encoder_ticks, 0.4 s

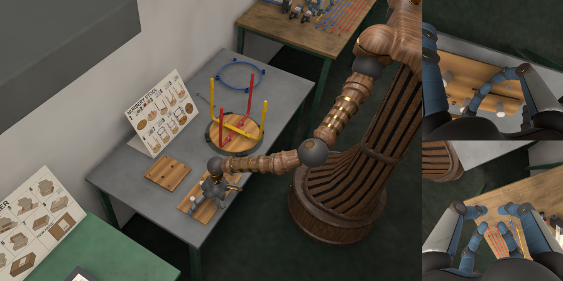R joints 83 86 -82 117 90 -98 98, 540 -485 389, 0 0 -100, 43 -90 0, 40, tips 0 -30 179, 30 0 179, 0 30 179, -29 0 178. L joints 91 75 -115 74 82 -62 -39, 458 787 23, 0 0 -100, -89 45 0, 8, tips 0 13 163, 138 0 164, 0 -14 163, -137 0 164. Torso joints 377. Base. Camera -42 1617 1579, 35 -55 -75, -84 -54 1
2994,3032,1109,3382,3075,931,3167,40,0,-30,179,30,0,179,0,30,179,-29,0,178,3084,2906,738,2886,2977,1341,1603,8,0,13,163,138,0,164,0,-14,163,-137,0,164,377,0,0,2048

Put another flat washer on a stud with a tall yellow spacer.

2994,3032,1109,3382,3075,931,3167,40,0,-30,179,30,0,179,0,30,178,-29,0,178,3110,2973,755,3038,2981,1295,1671,0,0,10,160,125,0,173,0,-8,159,-125,0,172,377,0,0,2048
